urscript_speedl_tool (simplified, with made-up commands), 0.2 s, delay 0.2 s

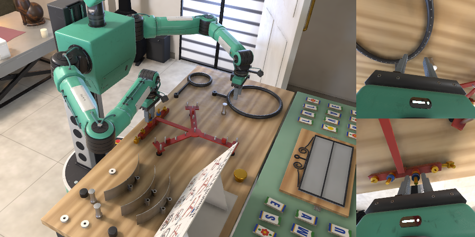R -104 932 1184, -1 100 -2, -47 -2 -88, 32. L 326 916 1363, 0 100 0, -48 0 -88, 44. Base. Camera 1006, 2 62 78, 100 -3 0

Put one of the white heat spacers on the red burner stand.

right: speedl(in_tool([0.001, 0.010, -0.131, 0.00, 0.00, 0.00]), a=5)
right: rq_move(181)
left: speedl(in_tool([0.000, 0.000, 0.000, 0.00, 0.00, 0.00]), a=5)
left: rq_move(154)
set_base([0.000, 0.000, 0.00])
